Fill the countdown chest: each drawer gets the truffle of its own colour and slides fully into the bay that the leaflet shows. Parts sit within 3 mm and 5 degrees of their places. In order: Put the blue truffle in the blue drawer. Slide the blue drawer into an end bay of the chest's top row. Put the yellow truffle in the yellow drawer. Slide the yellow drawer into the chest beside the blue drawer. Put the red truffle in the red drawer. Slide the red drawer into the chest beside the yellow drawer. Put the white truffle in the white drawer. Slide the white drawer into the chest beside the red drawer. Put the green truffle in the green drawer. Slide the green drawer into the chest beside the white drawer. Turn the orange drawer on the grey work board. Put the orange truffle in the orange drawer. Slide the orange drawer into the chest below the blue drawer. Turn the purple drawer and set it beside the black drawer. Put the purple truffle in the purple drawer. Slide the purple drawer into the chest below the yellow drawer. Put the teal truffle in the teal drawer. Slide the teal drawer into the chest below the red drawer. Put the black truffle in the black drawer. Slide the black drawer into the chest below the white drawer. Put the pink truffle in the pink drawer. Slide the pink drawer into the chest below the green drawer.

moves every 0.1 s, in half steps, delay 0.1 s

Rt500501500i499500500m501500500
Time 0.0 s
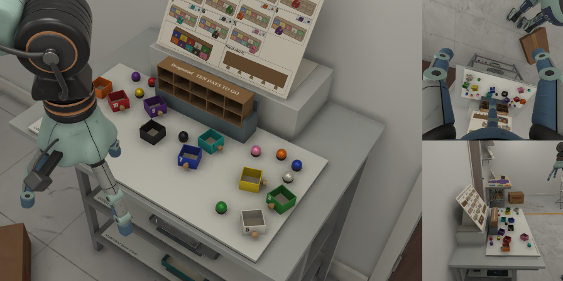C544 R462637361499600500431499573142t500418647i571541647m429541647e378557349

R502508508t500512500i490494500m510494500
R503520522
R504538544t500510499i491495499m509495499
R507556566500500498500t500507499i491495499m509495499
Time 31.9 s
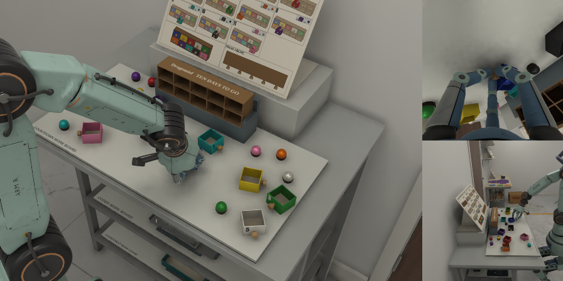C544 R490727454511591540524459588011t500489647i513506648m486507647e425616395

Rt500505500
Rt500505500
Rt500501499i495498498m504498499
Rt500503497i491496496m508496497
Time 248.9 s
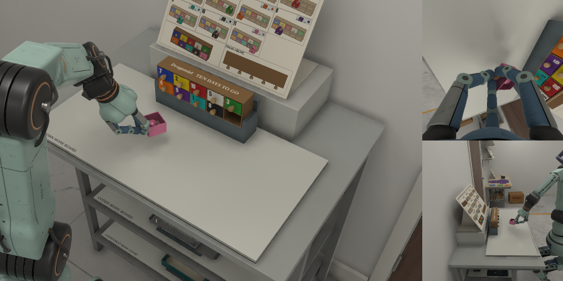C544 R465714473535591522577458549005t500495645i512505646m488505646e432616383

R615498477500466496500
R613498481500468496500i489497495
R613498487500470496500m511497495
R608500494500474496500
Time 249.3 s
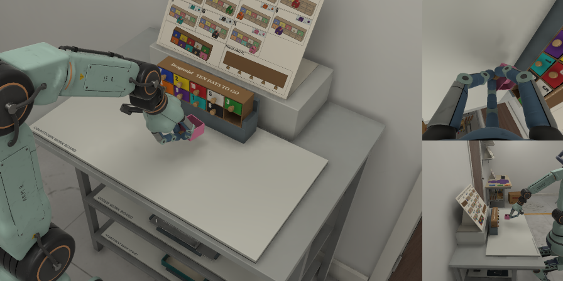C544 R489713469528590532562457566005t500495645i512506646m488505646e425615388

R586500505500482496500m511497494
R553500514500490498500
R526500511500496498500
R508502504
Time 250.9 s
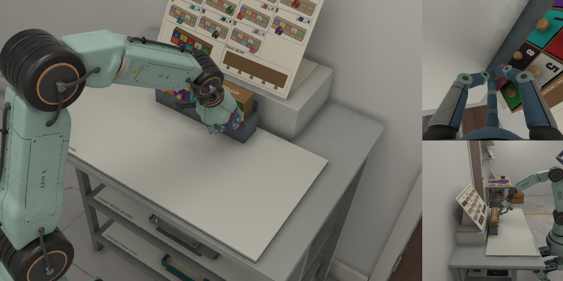C544 R514714480523590537550456575005t500495645i512506646m488505646e440619405

Rt500503498
hold
hold
Rt500503499i491497496m509498496
Rt500501500i497499499m503499499
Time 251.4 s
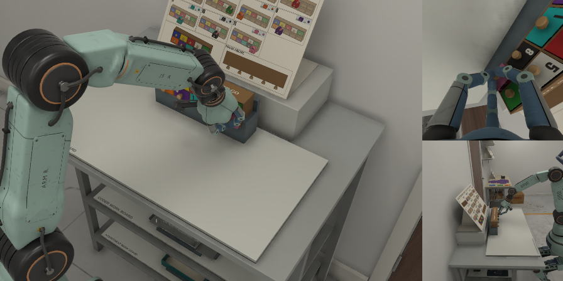C544 R515714480523590537550456575005t500495644i512506646m488505646e440619406

Rt500499500i501501500m499501500
Rt500497500i503502500m497502500
Rt500495500i504502500m496502500
Rt500489501i506504500m494504500
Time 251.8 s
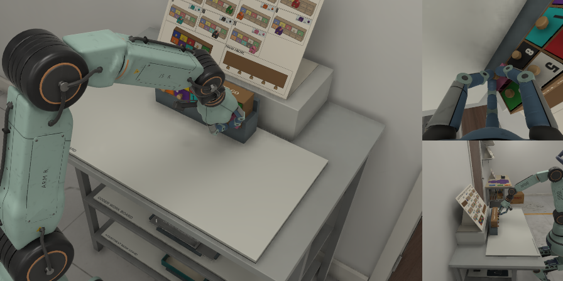C544 R515714480523590537550456575008t500494645i514507646m487506646e440619406

Rt500489501i503502500m497503500
Rt500492501i500501500m500502500
Rm501500501
R494500494i499500501m501500501
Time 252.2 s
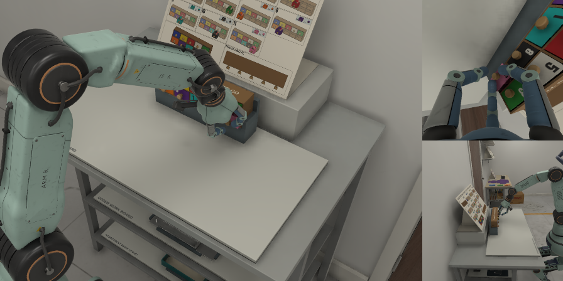C544 R515714480524590537549456575023t500482646i518510646m482510646e440619406

R491500486
R495500480
R503500480
R511502486
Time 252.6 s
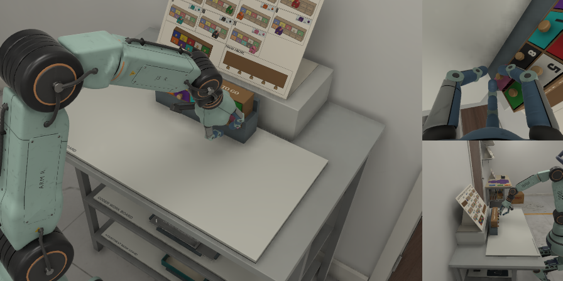C544 R514714478524590537549456575023t500481646i517510647m483510647e439619405

R516502493
R516502503
R512500510
R506500510
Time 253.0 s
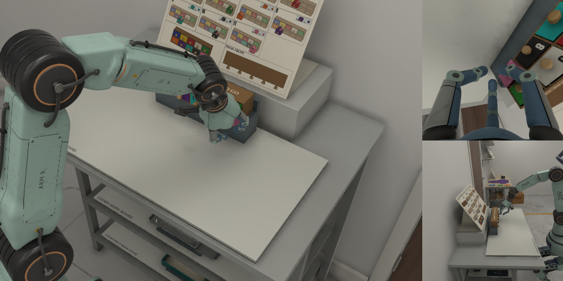C544 R516714476524590537549456575022t500481646i517510647m483510647e440619405

R504500506
R502500504
hold
R500500500
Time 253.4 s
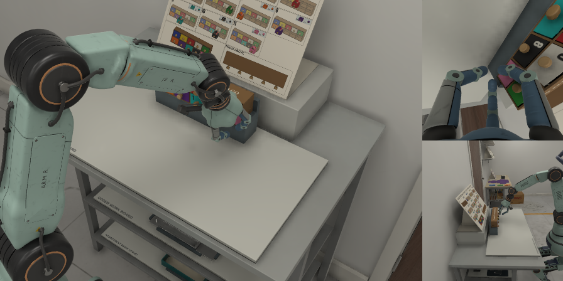C544 R518714478523590537550456575022t500481646i517509647m483510647e441620406

hold
R500500498
R496498494
R490494488
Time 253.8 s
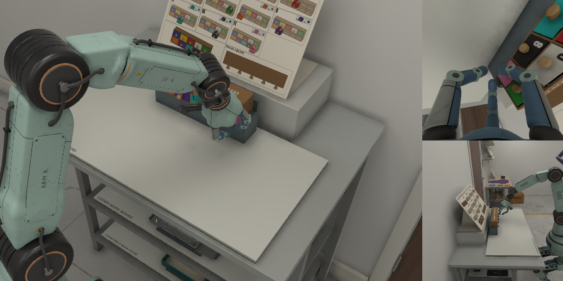C544 R518714478523590537549456575022t500481646i517509647m483510647e441620406

R487488481
R483480475
R472466459
R462450444
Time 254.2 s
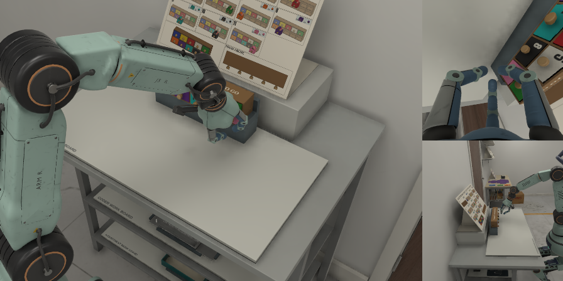C544 R515711474523590538549456575022t500481646i517509647m483510647e437618403

R457444436
R456446438
R468458455
R481474471
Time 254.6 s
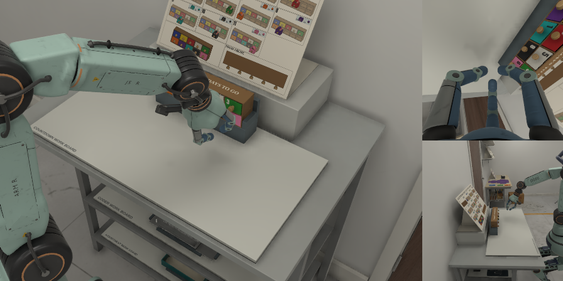C544 R506700461524589538549455575022t500481646i517510647m483510647e422615393

R492490488
hold
R500500500
hold
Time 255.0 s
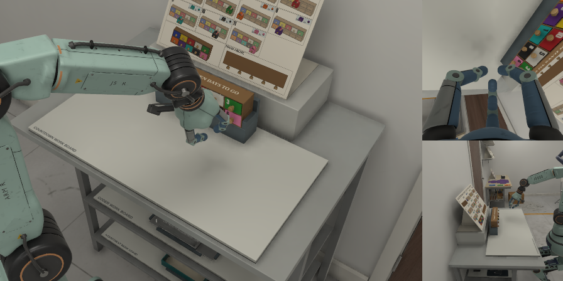C544 R504697457524590538549456575022t500481646i517510647m483510647e417615391

hold
hold
hold
hold
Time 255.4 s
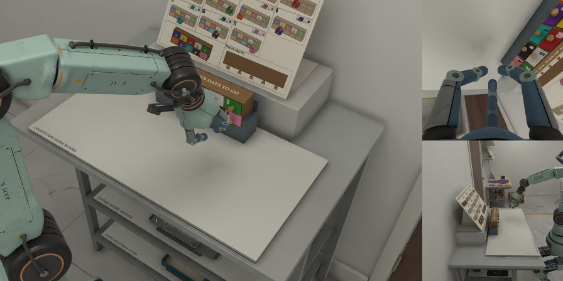C544 R504697457523590537549456575022t500481646i517510647m483510647e417615391

hold
hold
hold
hold
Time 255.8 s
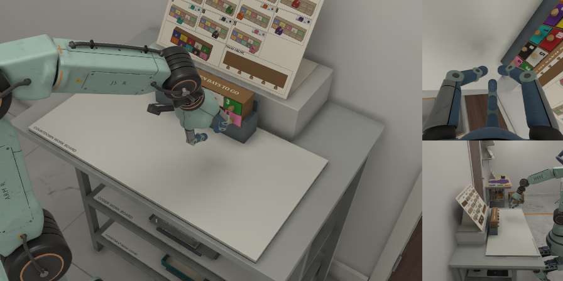C544 R504697457523590537549456575022t500481646i517510647m483510647e417615391

done
